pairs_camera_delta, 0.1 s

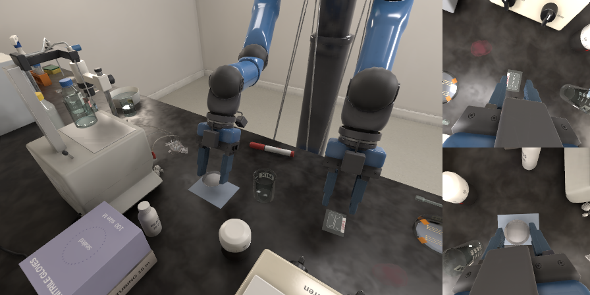R -21 67 593, -15 96 25, -87 -25 43, 54. L 240 110 481, -11 95 29, -88 -23 41, 38. Camera 461, -7 -79 -60

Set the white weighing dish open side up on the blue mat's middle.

R: position x=+1 y=+0 z=+1 rotation rx=+0.0 ry=-0.3 rz=-0.2 grip=-1 | L: position x=+0 y=+0 z=+0
